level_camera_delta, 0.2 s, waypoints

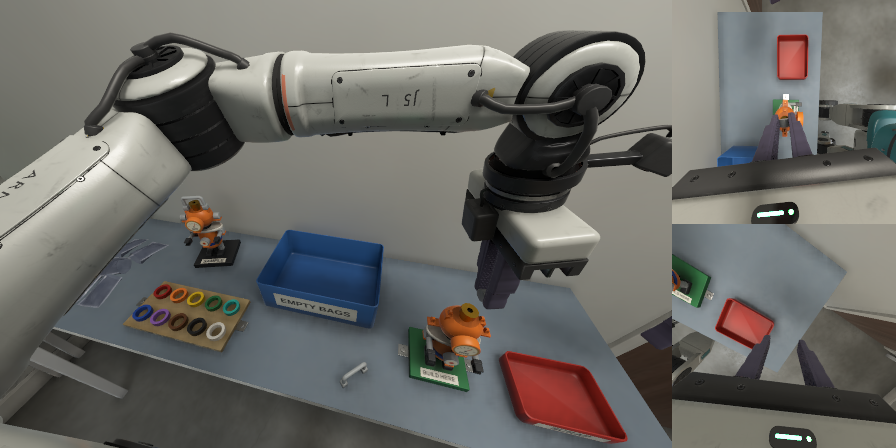R 518 351 154, 0 100 0, 98 0 18, 51. L 219 280 182, 23 97 -3, -6 -1 -100, 17. Base. Head 13 40. Camera 529, 0 64 77, 100 0 0

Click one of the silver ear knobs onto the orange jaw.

R499500501502500500500 L537562490500517499490 B500500500
